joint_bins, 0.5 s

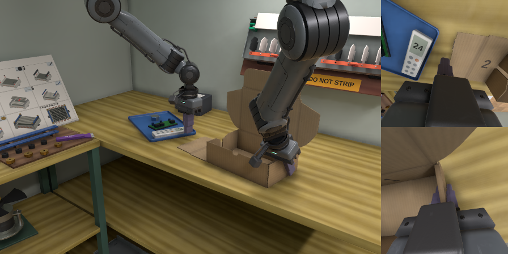R joints 4 16 -75 62 24 -29 48, 307 -71 24, 52 13 -84, 23 -97 -1, 13. L joints -28 16 -3 85 -20 -54 40, 187 310 46, -1 1 -100, 23 -97 -2, 0. Torso joints 745. Base. Camera -419 -751 512, 47 81 -35, 87 -50 0

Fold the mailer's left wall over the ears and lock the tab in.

128 128 128 128 128 128 128 23 136 128 121 107 138 142 124 0 128 128 128 128
